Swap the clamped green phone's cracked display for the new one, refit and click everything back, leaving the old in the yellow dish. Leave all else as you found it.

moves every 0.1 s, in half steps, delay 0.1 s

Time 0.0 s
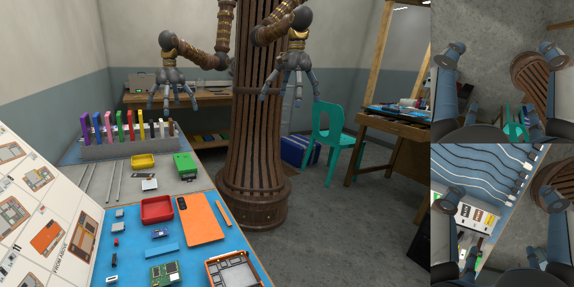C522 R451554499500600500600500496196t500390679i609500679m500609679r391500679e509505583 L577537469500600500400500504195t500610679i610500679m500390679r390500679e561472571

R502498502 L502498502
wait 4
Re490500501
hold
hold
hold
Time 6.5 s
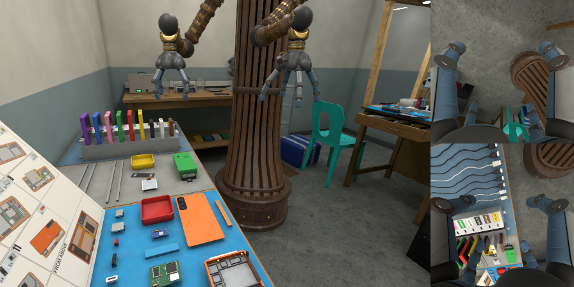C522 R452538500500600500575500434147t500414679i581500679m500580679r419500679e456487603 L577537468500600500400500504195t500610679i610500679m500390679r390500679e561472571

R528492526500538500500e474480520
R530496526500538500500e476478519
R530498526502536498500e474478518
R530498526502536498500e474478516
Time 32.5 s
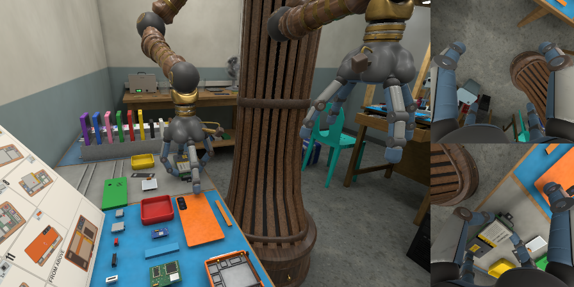C522 R480583399500600499405500468053t500464677i617500676m500536678r371500671e438473487 L578537360500600500400500503195t500610679i610500679m500390679r390500679e560472463

R500488500
hold
R502488500
R502486500
hold
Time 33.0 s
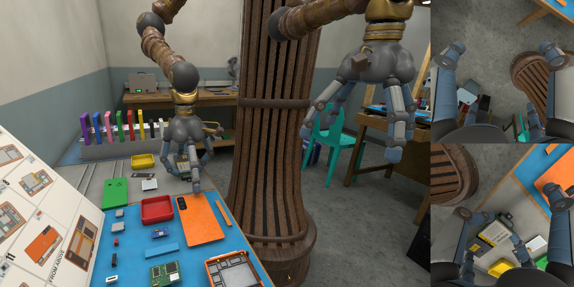C522 R480583399500600499405500468053t500464677i616500676m500536678r372500671e438473488 L578537360500600500400500503195t500610679i610500679m500390679r390500679e560472463

R500488502
hold
R502496502
hold
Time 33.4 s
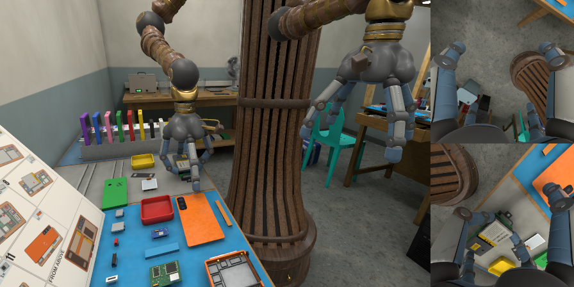C522 R479581399500600498405500468053t500464677i616500676m501536678r374500672e437473488 L578537360500600500400500503195t500610679i610500679m500390679r390500679e560472463

hold
hold
R502496502
hold
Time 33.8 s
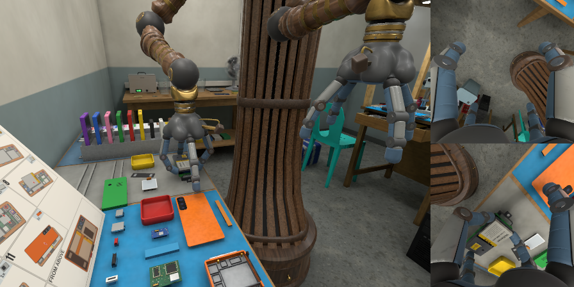C522 R479581399500600498405500468053t500464677i616500676m501536678r374500672e437473488 L578537360500600500400500503195t500610679i610500679m500390679r390500679e560472463

R502496502
hold
R502496502
hold
R502496502i499500501m498449464
hold
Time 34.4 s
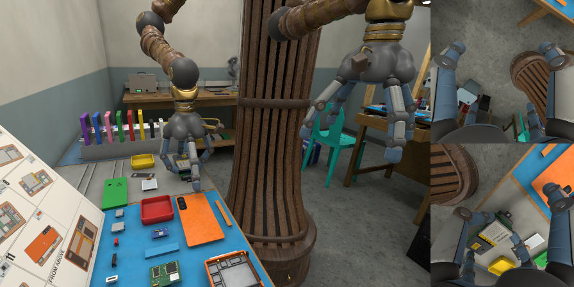C522 R480580399500600498405500468053t500464677i616500676m501536678r375500673e437472488 L578537360500600500400500503195t500610679i610500679m500390679r390500679e560472463

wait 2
Ri513500492r487500491
Ri515500491r483500488
Ri515500491r482500487
Ri515500490r492500494
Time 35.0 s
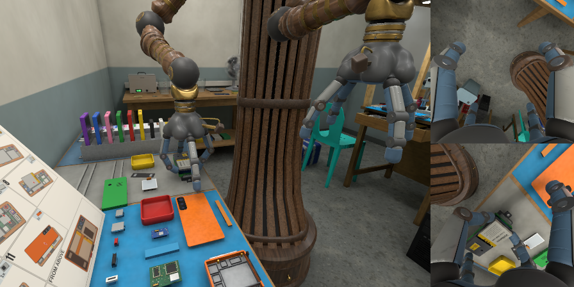C522 R480580399500600498405500468053t500464677i625500672m499536678r366500667e437472488 L578537360500600500400500503195t500610679i610500679m500390679r390500679e560472463

Ri511500491r500500499
Rm501449464r503500502
Rr502500502
Rr501500501
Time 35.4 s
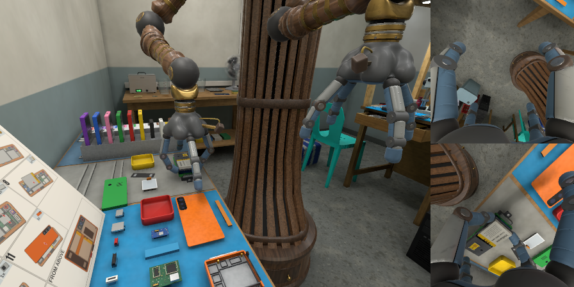C522 R480580399500600498405500468053t500464677i638500662m499536678r360500662e437472488 L578537360500600500400500503195t500610679i610500679m500390679r390500679e560472463

hold
hold
R502492502
R502488502
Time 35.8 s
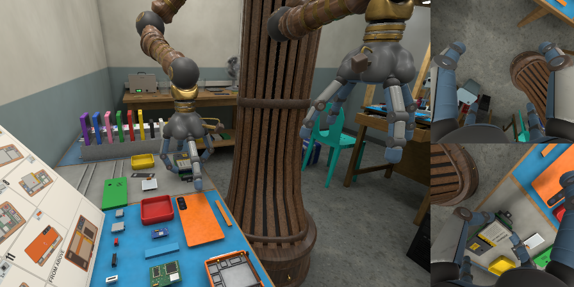C522 R480580399500600498405500468053t500464677i638500661m499536678r361500664e437472488 L578537360500600500400500503195t500610679i610500679m500390679r390500679e560472463

R501484504
R498480502
R490474501
R474472502
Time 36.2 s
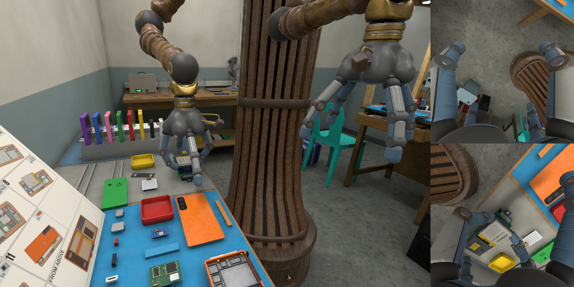C522 R479577399500600498405500468053t500464677i638500661m499536678r361500663e436471489 L578537360500600500400500503195t500610679i610500679m500390679r390500679e560472463

R445480499e474474504
R419492497e472468502
R400496495502498502500
R392496495
